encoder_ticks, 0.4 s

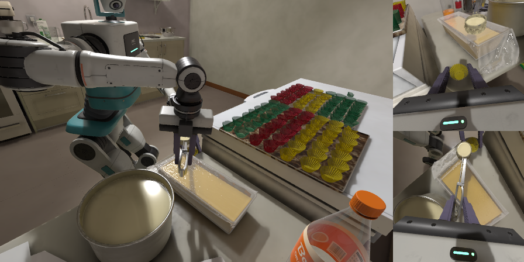R joints -49 101 46 97 -76 87 -77, 398 -457 153, -5 12 -99, 100 2 -4, 26. L joints 36 2 -72 89 -155 41 11, 420 -247 23, 34 -77 -55, -91 -41 0, 56. Torso joints 286. Camera 425 -901 522, 1 86 -52, 100 1 5
1493,3199,2572,3147,1183,3036,1176,26,2454,2075,1224,3059,285,2515,2178,56,286

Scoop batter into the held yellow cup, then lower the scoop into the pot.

1488,3317,2494,3206,1176,2865,1200,0,2454,2075,1223,3056,285,2512,2177,56,288
